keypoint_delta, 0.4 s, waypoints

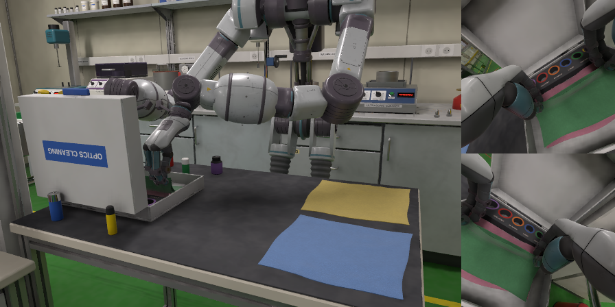R -373 312 1056, 0 100 0, -43 0 -90, 0, tips 22 51 151, 29 71 153, 6 72 153. L -197 313 977, -1 100 0, 43 0 90, 0, tips 22 -51 151, 30 -70 154, 6 -68 153. Base. Camera 377, -1 25 97, 100 3 0

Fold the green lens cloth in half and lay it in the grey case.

R493508487496500494500500502t502518493i500486495m501496498 L494508487500500498500500498t502482493i500514494m500504498 B500500500
